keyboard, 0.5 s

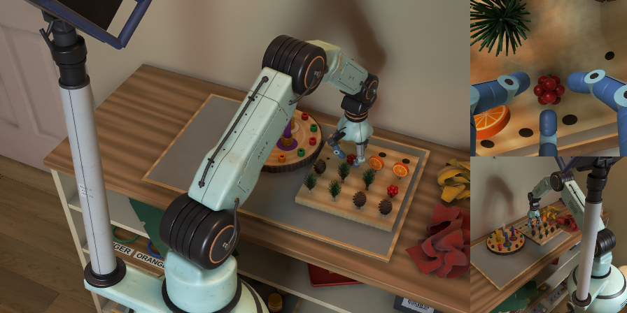R 274 1192 1279, 3 100 5, -20 -4 98, 39, tips 0 -28 146, 24 14 146, -24 13 146. Base. Camera 1258, -3 68 73, 100 4 0

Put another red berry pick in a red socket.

> d1 f5 x6 thumb 0 5 0 index -4 -4 1 middle 4 -2 0
